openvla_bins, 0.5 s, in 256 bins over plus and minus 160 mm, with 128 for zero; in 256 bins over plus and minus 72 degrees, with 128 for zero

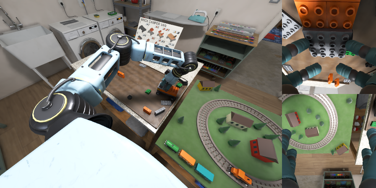R 444 -91 201, 0 61 80, -76 -51 39, 112, tips 19 -66 131, 19 66 131, -19 66 131, -19 -66 131. L 144 -59 614, -32 38 87, -47 73 -49, 48, tips 19 29 113, 19 -34 117, -19 -19 107, -19 18 107. Base. Head 40 53. Camera 1407, 0 -60 -80

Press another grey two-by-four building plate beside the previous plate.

128 128 128 128 128 128 255 128 128 128 128 128 128 128 128 128 128 128 128 132 141 98 125 96 77 117 128 129 129 128 131 126 128 118 135 128 138 135 128 128 128 128 128
